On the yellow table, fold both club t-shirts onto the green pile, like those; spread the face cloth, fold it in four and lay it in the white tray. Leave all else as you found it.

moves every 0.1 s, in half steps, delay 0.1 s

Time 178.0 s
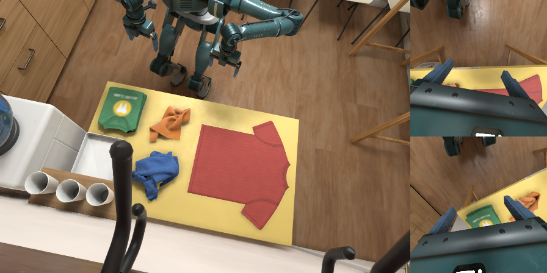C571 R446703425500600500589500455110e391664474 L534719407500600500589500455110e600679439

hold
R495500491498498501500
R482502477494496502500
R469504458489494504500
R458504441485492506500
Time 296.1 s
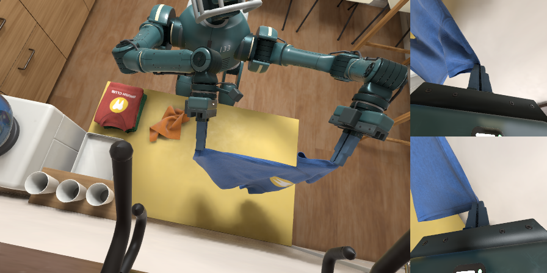C571 R504642290495548413468416456002e449652368 L583624278461545419526422444002e629655368

R494500483498500501500 L495500481496500491500
R490502474497500503500 L490502469493498488500
R488502468495500504500 L486500465491498486500
R487502466494502502500 L487500460491498486500
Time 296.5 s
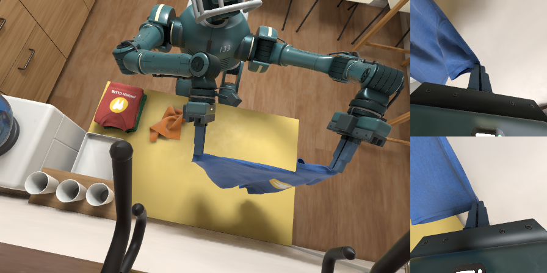C571 R503642286494547412469415457002e450653368 L581625273465545418521418447002e627653366

R486502465494502502500 L487500460491498486500
R486502465495502504500 L487500460490498485500
R485502467495500504500 L487498460488500485500
R487502466494500502500 L487500460488500485500
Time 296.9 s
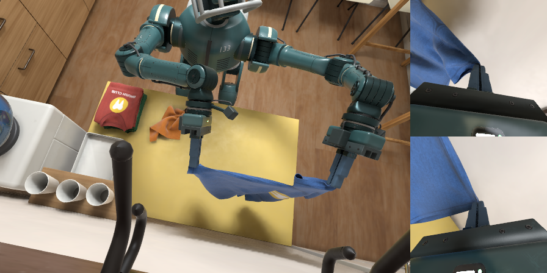C571 R500642278492543410470413461002e451654367 L578625264471542414512413453002e622652362

R486502465494502502500 L487498460490498485500e476488488
R486502465495502504500 L485500461490498485500
R485502467495502504500 L488498462491498486500
R487504466494500502500 L487500460491498486500
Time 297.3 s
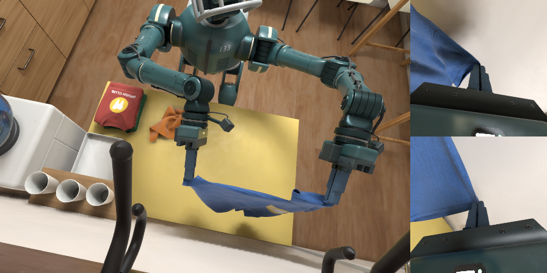C571 R496643270490540409472411464002e453655365 L575625254477538411501408460002e615649357

R488502468494500502500 L488500462491498486500
R488500475 L489500470491498488500
R493500481497502503500 L492498479493500492500
L498498490496500495500
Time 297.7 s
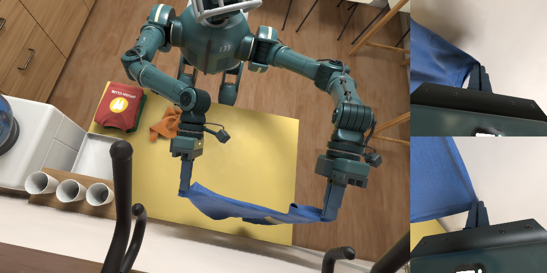C571 R494644264488537408473409467002e456656365 L573624247480534408494406466002e610649354

hold
R500500500 L500500500
hold
hold
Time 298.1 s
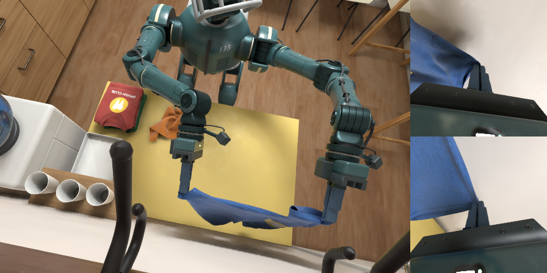C571 R494644263488537408474409467002e456656364 L573624247481534408493406466002e609649353

hold
hold
hold
hold
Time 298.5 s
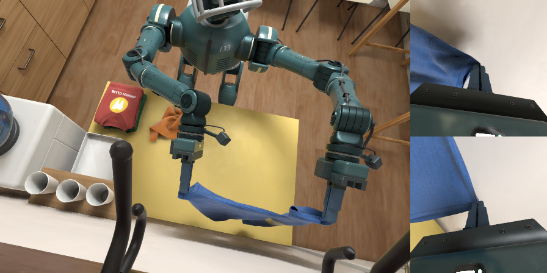C571 R494644263488537408474409467002e456656364 L573624247481534408493406466002e609649353

hold
hold
hold
hold
